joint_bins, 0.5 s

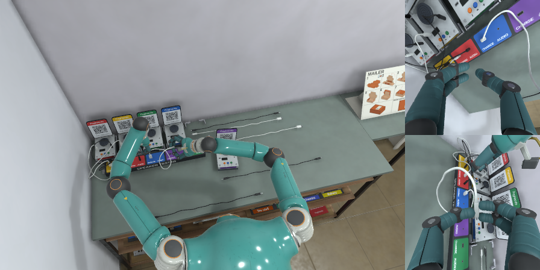R joints 94 32 -61 88 -119 45 -118, 597 159 207, 45 70 -55, 76 2 64, 4, tips 0 -4 128, 12 17 130, -12 17 130. L joints 102 57 -69 63 -99 95 -99, 643 315 177, 10 17 -98, -59 -78 -20, 10, tips 0 14 144, 12 -13 146, -12 -14 146. Torso joints 439. Base. Camera -210 173 1388, 58 -12 -80, -22 -97 -1

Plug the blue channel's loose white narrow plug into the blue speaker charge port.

138 112 127 113 127 130 131 0 128 128 128 128 128 128 128 128 128 121 150 155 128 163 122 157 36 128 128 128 128 128 128 128 128 128 128 128 128 128
